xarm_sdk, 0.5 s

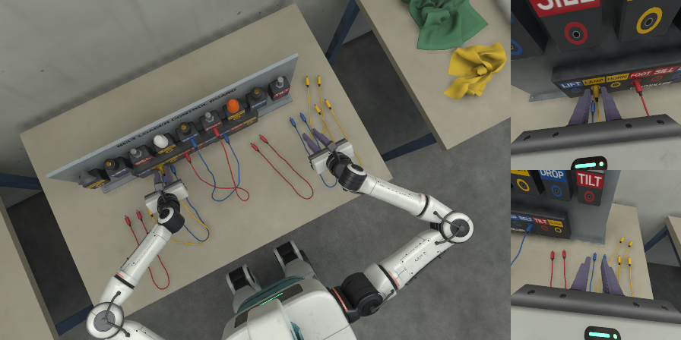R 528 -370 154, 71 0 -71, 0 -100 0, 25. L 660 142 90, 71 -1 -71, -2 -100 0, 26. Base. Camera 389 -86 1284, 10 -6 -99, -46 -89 0
right.set_servo_cartesian([528.2, -369.5, 154.0, -179.9, -45.0, -0.3])
right.set_gripper_position(169)
left.set_servo_cartesian([660.1, 142.3, 90.0, -179.9, -44.9, -1.0])
left.set_gripper_position(173)
base.move(0.0, 0.0, 0.0)

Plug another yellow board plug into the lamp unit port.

right.set_servo_cartesian([528.1, -369.5, 154.1, -180.0, -45.0, -0.3])
left.set_servo_cartesian([593.5, 187.1, 115.3, -179.9, -45.1, -1.1])
base.move(0.1, 0.0, 0.0)
